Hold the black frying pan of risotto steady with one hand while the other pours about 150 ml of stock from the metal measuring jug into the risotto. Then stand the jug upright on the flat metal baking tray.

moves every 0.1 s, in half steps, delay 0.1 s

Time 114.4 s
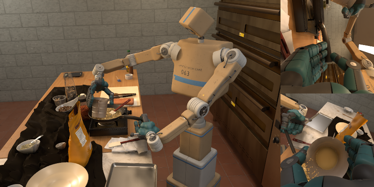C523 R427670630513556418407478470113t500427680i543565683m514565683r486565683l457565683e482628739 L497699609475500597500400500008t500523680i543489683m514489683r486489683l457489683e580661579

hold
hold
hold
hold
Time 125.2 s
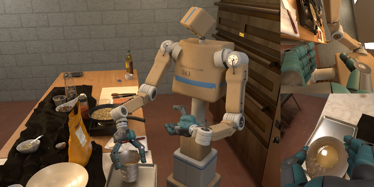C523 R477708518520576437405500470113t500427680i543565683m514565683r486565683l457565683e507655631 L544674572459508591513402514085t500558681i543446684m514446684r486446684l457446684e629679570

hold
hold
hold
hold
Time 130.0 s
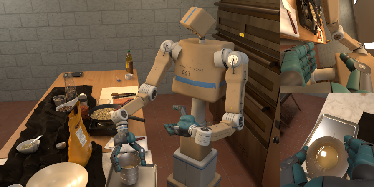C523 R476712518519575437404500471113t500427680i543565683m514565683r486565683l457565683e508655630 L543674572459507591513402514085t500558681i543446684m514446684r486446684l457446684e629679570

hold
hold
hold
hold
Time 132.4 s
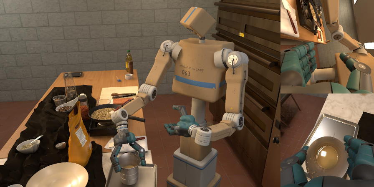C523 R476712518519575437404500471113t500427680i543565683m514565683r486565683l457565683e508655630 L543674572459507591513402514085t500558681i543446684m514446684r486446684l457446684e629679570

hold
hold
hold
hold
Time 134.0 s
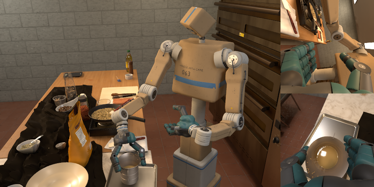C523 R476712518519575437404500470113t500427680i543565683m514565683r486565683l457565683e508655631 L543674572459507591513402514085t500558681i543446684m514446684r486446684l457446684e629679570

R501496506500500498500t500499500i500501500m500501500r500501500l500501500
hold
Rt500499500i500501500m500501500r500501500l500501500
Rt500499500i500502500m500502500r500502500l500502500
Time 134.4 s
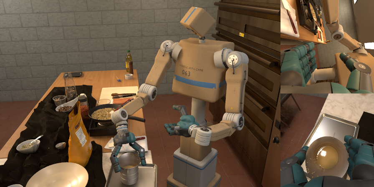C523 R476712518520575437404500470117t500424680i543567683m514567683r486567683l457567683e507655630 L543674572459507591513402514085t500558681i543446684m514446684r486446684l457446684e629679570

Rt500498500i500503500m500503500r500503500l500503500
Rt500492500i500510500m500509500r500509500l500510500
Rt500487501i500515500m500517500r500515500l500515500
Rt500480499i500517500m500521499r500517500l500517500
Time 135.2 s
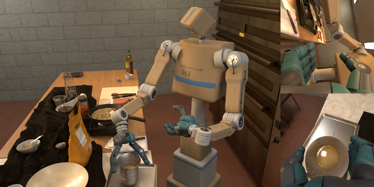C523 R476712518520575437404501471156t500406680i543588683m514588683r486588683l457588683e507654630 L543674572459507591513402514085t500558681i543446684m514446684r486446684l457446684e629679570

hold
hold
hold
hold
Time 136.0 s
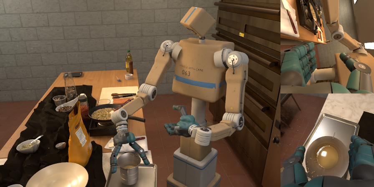C523 R476712518520575437404501471156t500408680i543589683m514589683r486589683l457589683e507654630 L543674572459507591513402514085t500558681i543446684m514446684r486446684l457446684e629679570

hold
hold
hold
R501484506
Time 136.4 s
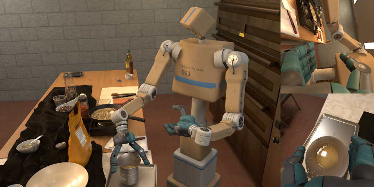C523 R476712518520575437404501471156t500408680i543589683m514589683r486589683l457589683e507654630 L543674572459507591513402514085t500558681i543446684m514446684r486446684l457446684e629679570

R500468512
R499452518
R496440522
R494428525
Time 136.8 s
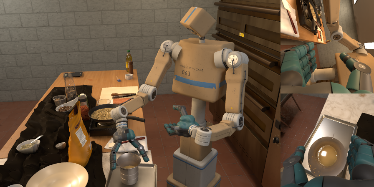C523 R476706519519576437404500471156t500408680i543589683m514589683r486589683l457589683e507656632 L543674572459507591513402514085t500558681i543446684m514446684r486446684l457446684e629679570

R493420529
R492416533
R491416539
R488418545
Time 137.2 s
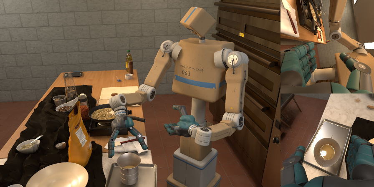C523 R474690525519575437404500471156t500408680i543589683m514589683r486589683l457589683e505658636 L543674572459507591513402514085t500558681i543446684m514446684r486446684l457446684e629679570

R486420546
R489428543
R492438537
R493448529
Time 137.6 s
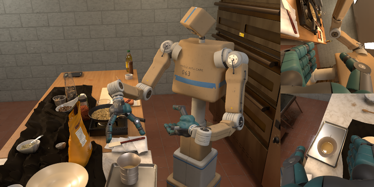C523 R471674534519575437404500471156t500408680i543589683m514589683r486589683l457589683e499657641 L543674572459507591513402514085t500558681i543446684m514446684r486446684l457446684e629679570

R494458523
R497472516
hold
hold
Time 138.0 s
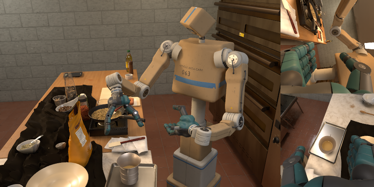C523 R470665539519575437404500471156t500408680i543589683m514589683r486589683l457589683e495655643 L543674572459507591513402514085t500558681i543446684m514446684r486446684l457446684e629679570

R502496502
hold
hold
R499496504
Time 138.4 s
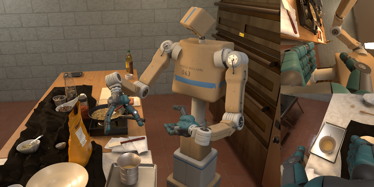C523 R470665539520575437404501470156t500408680i543589683m514589683r486589683l457589683e495655643 L543674572459507591513402514085t500558681i543446684m514446684r486446684l457446684e629679570

hold
hold
hold
hold
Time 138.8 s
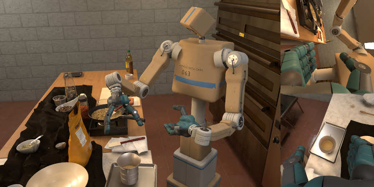C523 R470665539520575437404501470156t500408680i543589683m514589683r486589683l457589683e494655643 L543674572459507591513402514085t500558681i543446684m514446684r486446684l457446684e629679570

hold
hold
hold
hold
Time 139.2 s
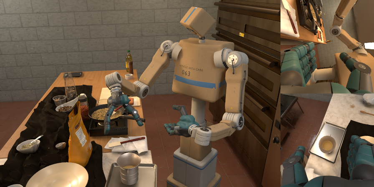C523 R470665539520575437404501470156t500408680i543589683m514589683r486589683l457589683e494655643 L543674572459507591513402514085t500558681i543446684m514446684r486446684l457446684e629679570

hold
hold
hold
hold
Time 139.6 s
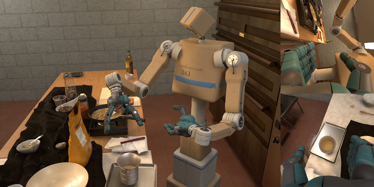C523 R470665539520575437404501470156t500408680i543589683m514589683r486589683l457589683e494655643 L543674572459507591513402514085t500558681i543446684m514446684r486446684l457446684e629679570

hold
hold
hold
hold
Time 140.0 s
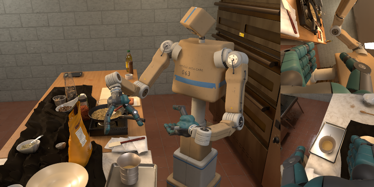C523 R470665539520575437404501470156t500408680i543589683m514589683r486589683l457589683e494655643 L543674572459507591513402514085t500558681i543446684m514446684r486446684l457446684e629679570

done
